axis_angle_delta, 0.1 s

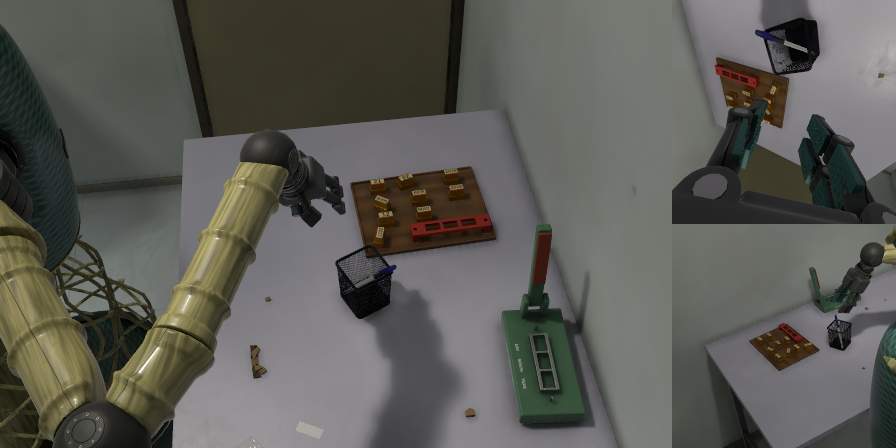R 603 -310 252, 40 29 -87, -89 34 -30, 49. Base. Camera 334 -1285 1340, 19 63 -75, 94 -34 -5

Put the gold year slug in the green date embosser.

position: 2.7 2.3 -1.7; rotation: -0.88 0.11 0.46 16.3; gripper: 3.5
base: 0.0 0.0 0.0
